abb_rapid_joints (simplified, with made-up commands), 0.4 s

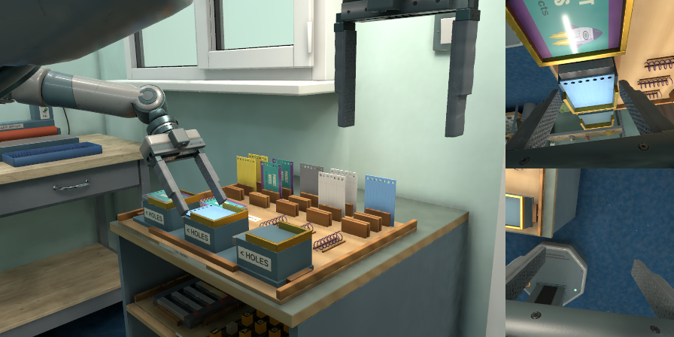R joints 121 46 -107 114 -69 87 -115, 529 -233 290, 0 0 -100, 0 -100 0, 128. L joints 78 60 -93 105 117 -52 120, 560 204 89, -1 -68 -74, 100 -1 0, 86. Torso joints 705. Base. Camera 42 -500 360, 67 71 -23, 72 -69 -3
T_ROB_R: MoveAbsJ [120.7,45.6,-106.8,113.9,-68.6,87.0,-115.5], v10, fine, tool0;
T_ROB_R: g_MoveTo 128.0;
T_ROB_L: MoveAbsJ [78.4,60.1,-92.6,105.5,117.3,-52.1,120.2], v10, fine, tool0;
T_ROB_L: g_MoveTo 85.8;
Set_torso [704.6];
Set_base [0.0,0.0,0.0];

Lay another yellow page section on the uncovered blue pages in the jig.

T_ROB_L: MoveAbsJ [79.7,60.8,-91.9,106.0,118.0,-53.6,120.9], v20, fine, tool0;
T_ROB_L: g_MoveTo 85.5;
Set_base [0.0,-0.1,0.0];
